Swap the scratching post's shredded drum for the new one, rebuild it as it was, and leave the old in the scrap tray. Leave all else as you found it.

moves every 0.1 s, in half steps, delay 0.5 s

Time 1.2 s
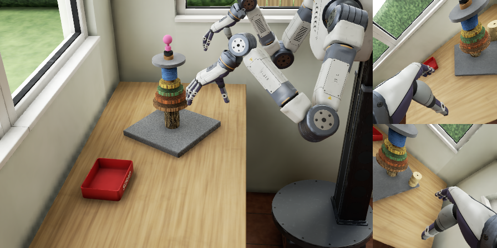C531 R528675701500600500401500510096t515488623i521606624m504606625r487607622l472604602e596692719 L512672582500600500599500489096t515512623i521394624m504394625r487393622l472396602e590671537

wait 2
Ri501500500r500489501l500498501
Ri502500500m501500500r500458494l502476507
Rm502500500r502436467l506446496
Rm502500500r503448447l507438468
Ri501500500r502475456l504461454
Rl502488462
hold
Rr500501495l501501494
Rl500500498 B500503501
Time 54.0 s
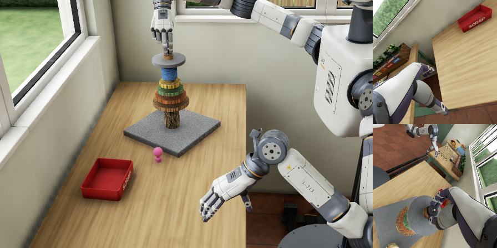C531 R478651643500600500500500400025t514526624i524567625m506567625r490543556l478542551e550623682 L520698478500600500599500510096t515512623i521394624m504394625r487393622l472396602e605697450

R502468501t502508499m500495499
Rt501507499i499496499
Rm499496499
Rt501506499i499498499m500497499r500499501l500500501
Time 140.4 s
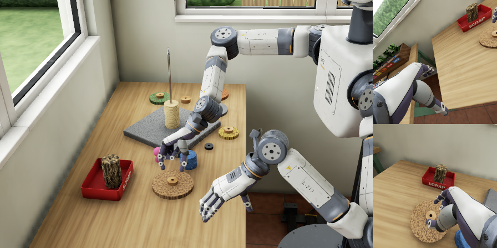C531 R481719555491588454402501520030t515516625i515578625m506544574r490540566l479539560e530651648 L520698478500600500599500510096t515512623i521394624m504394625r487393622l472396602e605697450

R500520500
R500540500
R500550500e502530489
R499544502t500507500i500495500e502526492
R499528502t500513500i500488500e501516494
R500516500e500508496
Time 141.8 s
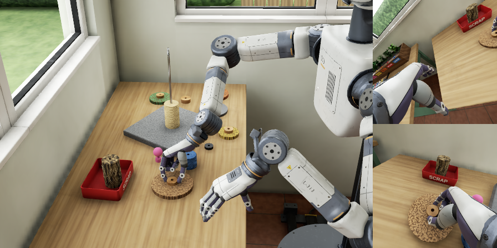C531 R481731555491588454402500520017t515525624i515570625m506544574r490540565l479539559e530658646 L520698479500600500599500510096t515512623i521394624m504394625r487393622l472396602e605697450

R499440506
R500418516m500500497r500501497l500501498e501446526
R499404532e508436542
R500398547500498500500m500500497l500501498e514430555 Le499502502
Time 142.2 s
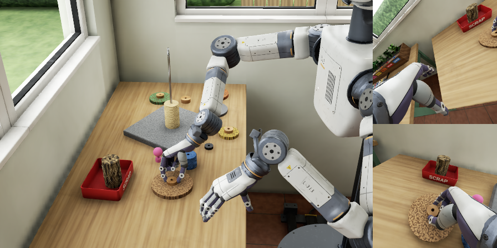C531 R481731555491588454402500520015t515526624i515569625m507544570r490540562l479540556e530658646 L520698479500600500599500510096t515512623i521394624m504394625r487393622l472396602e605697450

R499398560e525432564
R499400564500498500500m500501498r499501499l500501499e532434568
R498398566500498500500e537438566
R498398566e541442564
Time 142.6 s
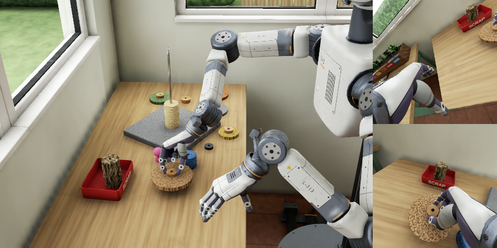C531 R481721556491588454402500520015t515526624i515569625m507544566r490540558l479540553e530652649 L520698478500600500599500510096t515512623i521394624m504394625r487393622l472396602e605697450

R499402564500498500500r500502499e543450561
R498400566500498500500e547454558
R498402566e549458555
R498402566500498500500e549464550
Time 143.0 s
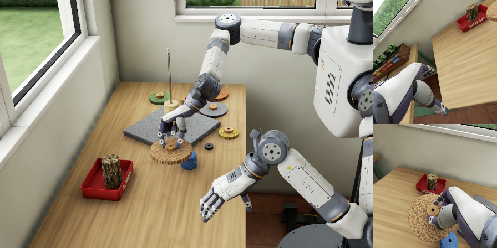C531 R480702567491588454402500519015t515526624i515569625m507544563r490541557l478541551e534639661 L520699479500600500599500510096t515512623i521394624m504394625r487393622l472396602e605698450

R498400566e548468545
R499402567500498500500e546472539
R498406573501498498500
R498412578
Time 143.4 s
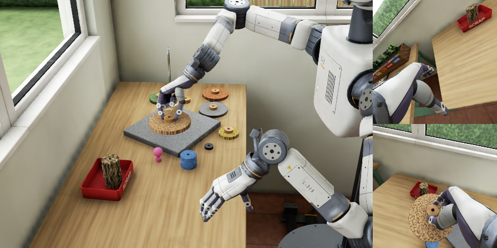C531 R480682580491588454402500518015t515526624i515569625m507545563r490543556l478542551e542628673 L520698479500600500599500510096t515512623i521394624m504394625r487393622l472396602e605697450

R498416585500498500500
R498426592500496500500
R498436601
R496450607e547508535
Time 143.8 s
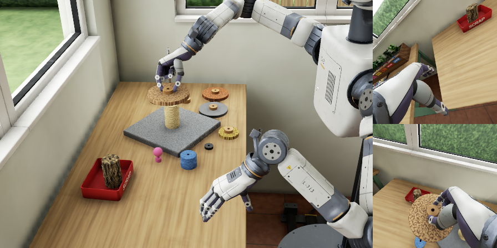C531 R480663593492588454401500517015t515526624i515569625m507545563r490543556l478542551e552622682 L520698479500600500599500510096t515512623i521394624m504394625r487393622l472396602e605697450

R496464612500498500500e548510533
R497480610
R498496604
R499508583
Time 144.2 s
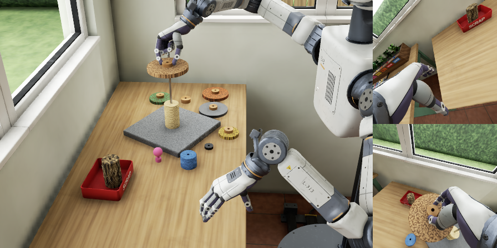C531 R479646609493588453401500515015t515526624i515569625m507545563r490543556l478542551e561621690 L520698478500600500599500510096t515512623i521394624m504394625r487393622l472396602e605697450

R497514559
R499510532
R499506513
hold
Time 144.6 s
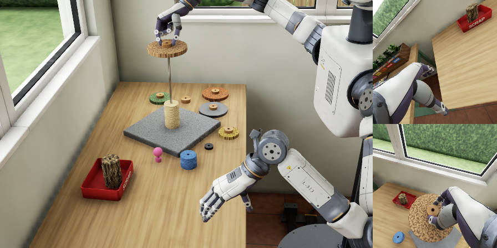C531 R478639630494588453401500514015t515526624i515569625m507545563r490543556l478542551e570623697 L520698478500600500599500510096t515512623i521394624m504394625r487393622l472396602e605697450

hold
hold
hold
R501504498
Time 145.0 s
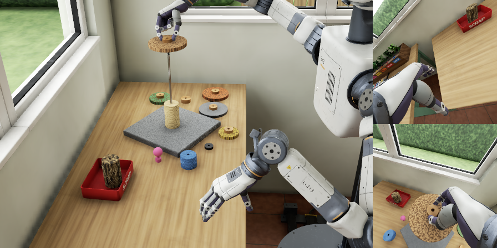C531 R478640643494588453401500514015t515526624i515569625m507545563r490543556l478542551e574627700 L520698479500600500599500510096t515512623i521394624m504394625r487393622l472396602e605697450

R503508499
R503510499
R502510501
R500510500
R500512500
hold
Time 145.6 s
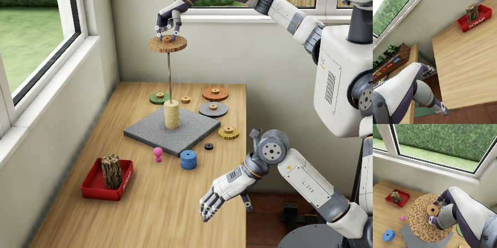C531 R478641643494588454401500514015t515526624i515569625m507545563r490543556l478542551e574627700 L520698479500600500599500510096t515512623i521394624m504394625r487393622l472396602e605697450

R500504500
hold
hold
R500514500
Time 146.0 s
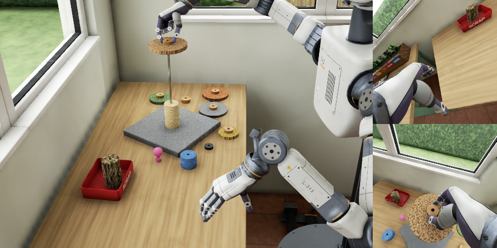C531 R478643643494588454401500514015t515526624i515569625m507545563r490543556l478542551e575628701 L520698479500600500599500510096t515512623i521394624m504394625r487393622l472396602e605697450

R500532500
R500550500
R500560500
R500574500e514516508
R500586500e514516508
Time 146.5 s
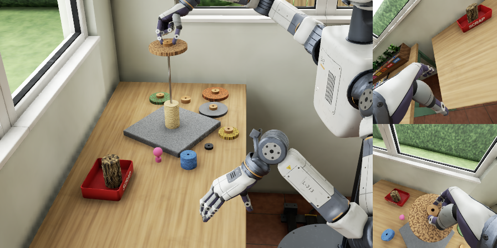C531 R478644643494588454401500514015t515526624i515569625m507545563r490543556l478542551e575628701 L520698479500600500599500510096t515512623i521394624m504394625r487393622l472396602e605697450

R500594500
R502596501
R502596501
R500596500
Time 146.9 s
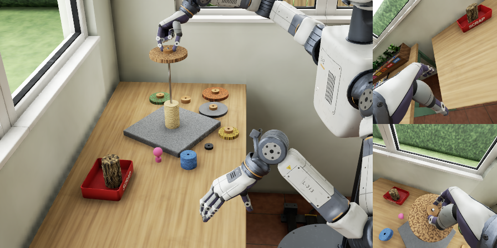C531 R478652643494588454401500514015t515526624i515569625m507545563r490543556l478542551e576631702 L520698479500600500599500510096t515512623i521394624m504394625r487393622l472396602e605697450

R500596500
R500594500
R500582500
R500568500t502518495i503481495e493504496
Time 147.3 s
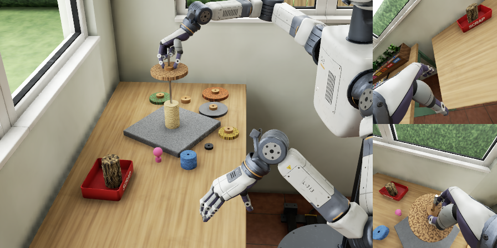C531 R478670643494588454401500514015t515526624i515569625m507545563r490543556l478542551e578635703 L520698479500600500599500510096t515512623i521394624m504394625r487393622l472396602e605697450

R500550500t501506499i501494499e490504497
R500530500t500499500i500501500e497500498
R500516500t500497500i500503500e497506501
Rt500495500i500505500e500504500
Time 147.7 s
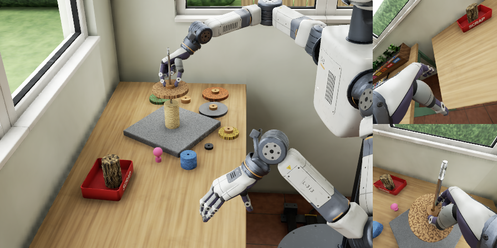C531 R478688643494588454401500514015t515526624i515569625m507545563r490543556l478542551e578639703 L520698479500600500599500510096t515512623i521394624m504394625r487393622l472396602e605697450

Rt501490500i500508500m500499505r500498504l501498502
Ri500506500m500499506l500499503
Ri500503500m500501507r500498507l501498506
Rt500499500m500500506r500500504l500499504
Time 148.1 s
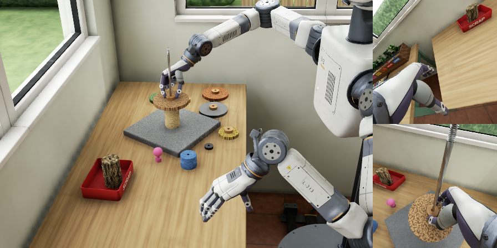C531 R478699643494588453401500514017t515525624i515570625m507545563r490543556l478542551e576640703 L520698479500600500599500510096t515512623i521394624m504394625r487393622l472396602e605697450

R501490505m500500505r500500503
R502476513m500499504r500500502l500500502
R507466535r500500502
R516468563r500500502
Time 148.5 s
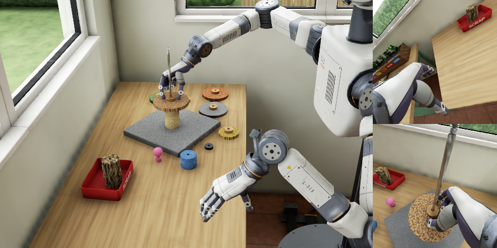C531 R478700643494588453401500514029t515517624i515578625m507544566r490541558l478541553e576641703 L520698478500600500599500510096t515512623i521394624m504394625r487393622l472396602e605697450

R532484587500502500500r500500502l500500501
R547506596500506500500
R561524597500510500500r500499501l501500501
R566532596500510500500
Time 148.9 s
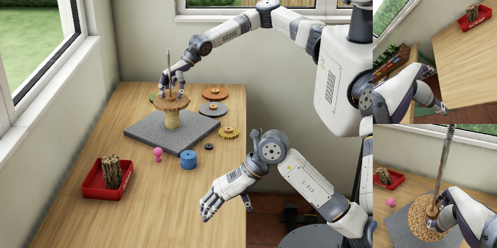C531 R478698644494588453401500514030t515515624i515578625m507544573r490541563l478539557e577640703 L520698478500600500599500510096t515512623i521394624m504394625r487393622l472396602e605697450

R568536592500510500500
R567536594500510500500e585516506
R567536594500510500500e581518502
R569536595500510500500e577518500
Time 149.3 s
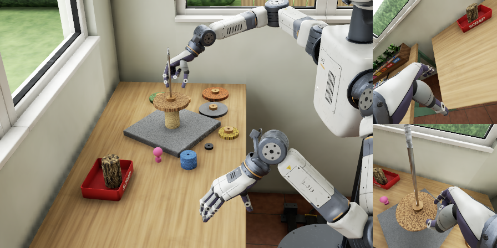C531 R484695659493588454401500516030t515516624i515578625m507544574r490541565l478539559e588641707 L520698479500600500599500510096t515512623i521394624m504394625r487393622l472396602e605697450

R569534595500510500500e572512496
R570536593500510500500e567514493
R567536594500510500500e563516491
R566536593500510500500e555518491
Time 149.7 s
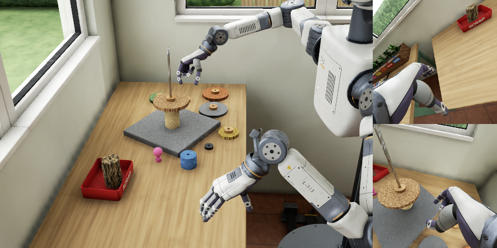C531 R496701677489588454403500522030t515516624i515578625m507544574r490540566l479540559e605644710 L520698478500600500599500510096t515512623i521394624m504394625r487393622l472396602e605697450

R563538586501510498500e546520490
R557542576501510498500
R542544558
R523542535500504500500
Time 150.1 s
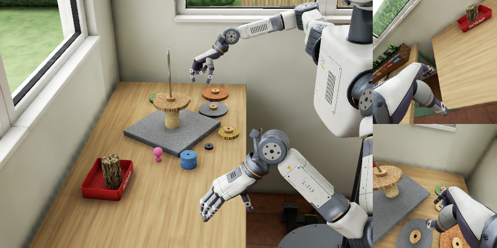C531 R509708696486588455404500529030t515516624i515578625m507544574r490540566l479540559e620647710 L520698479500600500599500510096t515512623i521394624m504394625r487393622l472396602e605697450

R510530515
hold
hold
R500500500
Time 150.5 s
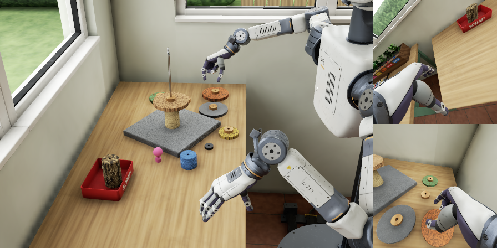C531 R521715713483588456406500535030t515516624i515578625m507544574r490540566l479540559e629651708 L520698479500600500599500510096t515512623i521394624m504394625r487393622l472396602e605697450

hold
hold
R500520500
R502540501
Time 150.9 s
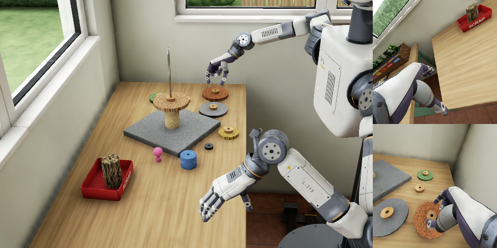C531 R524721718482588456407500537030t515516624i515578625m507544574r490540566l479540559e630653707 L520698479500600500599500510096t515512623i521394624m504394625r487393622l472396602e605697450

R502550501
R499544502t500506500i500494500
R498528499t500512500i500488500
R500514500
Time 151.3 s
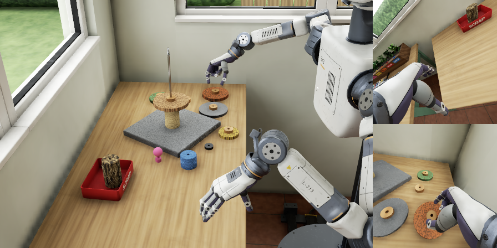C531 R524722718483588456407500537030t515516624i515578625m507544574r490540566l479540559e630653707 L520698479500600500599500510096t515512623i521394624m504394625r487393622l472396602e605697450

Rt500503500i501497500
Rt500509498i501491498m500500498r500500498l500500499
Rt501519494i503481494m500500497r500500497l500500497
Rt502523493i503477493m500500497
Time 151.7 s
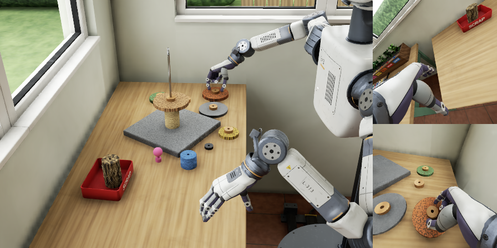C531 R525730718483588456407500537026t515518624i515575625m507544574r490540566l479540559e627655707 L520698479500600500599500510096t515512623i521394624m504394625r487393622l472396602e605697450

Rm500500497r500500497
R500494500t502523493i503476492m500500497r500500497l501501498
R500484500t502524493m500500497l501501498
R499464497m500500497r500500497l500501498
R496444495
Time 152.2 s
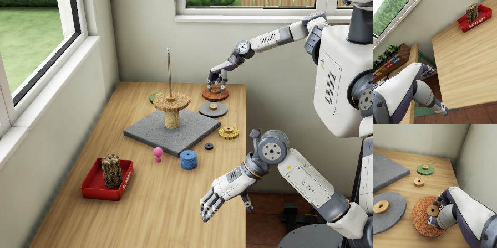C531 R525731718483588456407500537017t515525624i515569625m507544573r490540565l479540559e627656707 L520698478500600500599500510096t515512623i521394624m504394625r487393622l472396602e605697450

R488424486500498500500m500500497r500501497l500500498
R474410473500496500500
R464402460500494500500m500500497l500501498
R455402450500494500500t502524492m500501498r499501498l500501498e485480505
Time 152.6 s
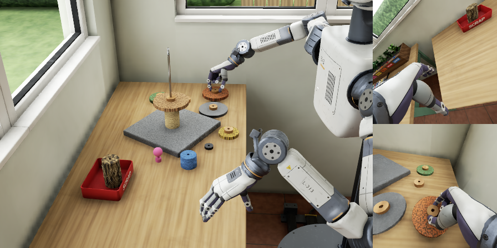C531 R525730718483588456407500537015t515526624i515568625m507544569r490540561l479540555e627656708 L520698479500600500599500510096t515512623i521394624m504394625r487393622l472396602e605697450

R451408445500494500500e478488506
R448408443500494500500
R449410444498492499500m500501499r500502499
R451408442498492499500
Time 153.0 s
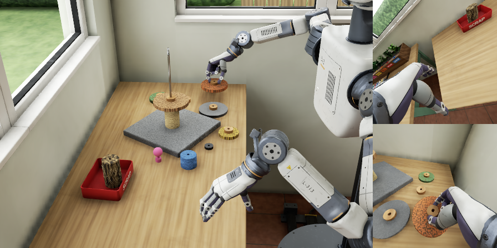C531 R523717715483588456407500536015t515526624i515568625m507544565r490541558l479541553e629651708 L520698479500600500599500510096t515512623i521394624m504394625r487393622l472396602e605697450

R451410442500492500500
R449410444499494502500
R449408444499494502500
R449410444500494500500
